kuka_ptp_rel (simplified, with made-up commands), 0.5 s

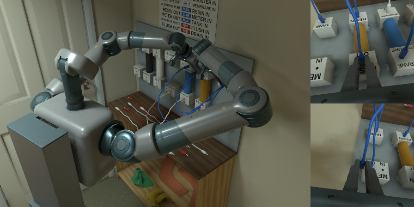R joints 138 56 -109 117 -95 87 -107, 614 -356 473, 61 -17 -78, 27 96 0, 15. L joints 116 -1 -94 74 -100 73 -116, 735 -168 443, 62 -18 -76, 28 96 0, 14. Torso joints 708. Base. Camera -459 -746 1042, 69 50 -52, 58 -81 -2

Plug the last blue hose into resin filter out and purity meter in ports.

R: GRIP(0.0)
L: PTP_REL {A1 -0.14, A2 -0.20, A3 -0.14, A4 -0.89, A5 -0.31, A6 -0.33, A7 -0.49}
L: GRIP(29.3)
SET_base({forward -0.4, left 0.1, turn_left 0.00})
